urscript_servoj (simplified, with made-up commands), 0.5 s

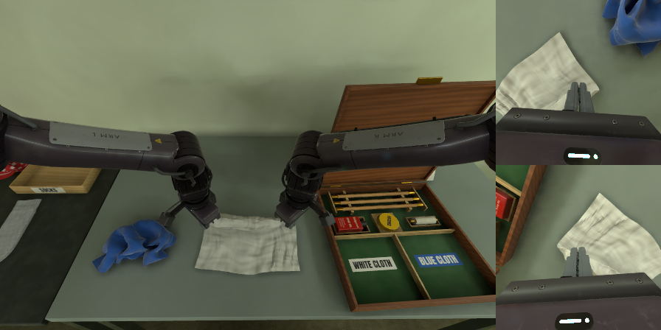R joints 101 25 -125 97 -58 5 118, 482 -123 93, 3 0 -100, -67 75 -2, 2. L joints 101 26 -125 97 -58 4 115, 481 125 93, 3 0 -100, 70 71 2, 2. Torso joints 828. Base. Head 0 46. Camera 137 0 690, 70 0 -72, 0 -100 0
right: servoj([1.7688, 0.4437, -2.1819, 1.6904, -1.0136, 0.0866, 2.0673])
right: rq_move(251)
left: servoj([1.7643, 0.4567, -2.1745, 1.6997, -1.0209, 0.0770, 2.0128])
left: rq_move(249)
set_torso([0.828])
set_base([0.000, 0.000, 0.0000])
set_head([0.0013, 0.7985])

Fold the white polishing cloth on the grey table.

right: servoj([1.7095, 0.5296, -2.1558, 1.9082, -1.0224, -0.1250, 2.1695])
right: rq_move(255)
left: servoj([1.7092, 0.5417, -2.1551, 1.9217, -1.0236, -0.1389, 2.1190])
left: rq_move(253)
set_head([-0.0012, 0.7983])
